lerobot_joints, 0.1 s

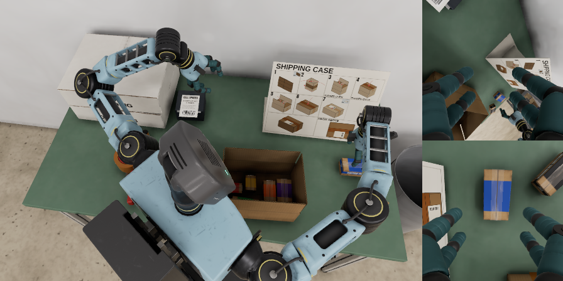R joints 95 21 -99 49 -90 85 -12, 644 -219 129, 11 -12 -99, -76 -65 -1, 76, tips 18 -46 131, 19 46 131, -19 46 131, -19 -46 131. L joints 115 85 -73 130 -75 91 46, 399 271 342, 49 -20 -85, 86 0 50, 48, tips 19 32 131, 19 -32 131, -19 -31 131, -19 32 131. Torso joints 610. Base. Camera -57 -200 1062, 35 37 -86, 70 -72 -2
{"right_j1.pos": 95.2, "right_j2.pos": 21.0, "right_j3.pos": -99.3, "right_j4.pos": 48.9, "right_j5.pos": -90.3, "right_j6.pos": 85.1, "right_j7.pos": -12.2, "right_grip.pos": 68, "right_thumb_x.pos": 18.4, "right_thumb_y.pos": -45.9, "right_thumb_z.pos": 131.2, "right_index_x.pos": 18.6, "right_index_y.pos": 45.9, "right_index_z.pos": 131.2, "right_middle_x.pos": -18.6, "right_middle_y.pos": 46.2, "right_middle_z.pos": 131.1, "right_ring_x.pos": -18.6, "right_ring_y.pos": -45.7, "right_ring_z.pos": 131.4, "left_j1.pos": 114.7, "left_j2.pos": 84.8, "left_j3.pos": -72.7, "left_j4.pos": 129.6, "left_j5.pos": -75.1, "left_j6.pos": 91.1, "left_j7.pos": 46.0, "left_grip.pos": 43, "left_thumb_x.pos": 18.6, "left_thumb_y.pos": 31.9, "left_thumb_z.pos": 131.0, "left_index_x.pos": 18.6, "left_index_y.pos": -31.9, "left_index_z.pos": 131.5, "left_middle_x.pos": -18.6, "left_middle_y.pos": -31.3, "left_middle_z.pos": 130.7, "left_ring_x.pos": -18.6, "left_ring_y.pos": 31.8, "left_ring_z.pos": 131.3, "t1.pos": 609.6, "forward.pos": 0.0, "left.pos": 0.0, "turn_left.pos": 0.0}

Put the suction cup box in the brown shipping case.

{"right_j1.pos": 94.7, "right_j2.pos": 22.0, "right_j3.pos": -100.9, "right_j4.pos": 49.0, "right_j5.pos": -92.6, "right_j6.pos": 83.5, "right_j7.pos": -10.3, "right_grip.pos": 68, "right_thumb_x.pos": 18.4, "right_thumb_y.pos": -46.2, "right_thumb_z.pos": 131.2, "right_index_x.pos": 18.6, "right_index_y.pos": 45.7, "right_index_z.pos": 131.1, "right_middle_x.pos": -18.6, "right_middle_y.pos": 46.2, "right_middle_z.pos": 131.5, "right_ring_x.pos": -18.6, "right_ring_y.pos": -46.0, "right_ring_z.pos": 131.3, "left_j1.pos": 114.7, "left_j2.pos": 84.8, "left_j3.pos": -72.7, "left_j4.pos": 129.6, "left_j5.pos": -75.1, "left_j6.pos": 91.1, "left_j7.pos": 45.9, "left_grip.pos": 42, "left_thumb_x.pos": 18.6, "left_thumb_y.pos": 31.8, "left_thumb_z.pos": 131.1, "left_index_x.pos": 18.6, "left_index_y.pos": -31.8, "left_index_z.pos": 131.5, "left_middle_x.pos": -18.6, "left_middle_y.pos": -31.6, "left_middle_z.pos": 130.8, "left_ring_x.pos": -18.6, "left_ring_y.pos": 31.8, "left_ring_z.pos": 131.4, "t1.pos": 609.7, "forward.pos": 0.1, "left.pos": 0.1, "turn_left.pos": 0.0}
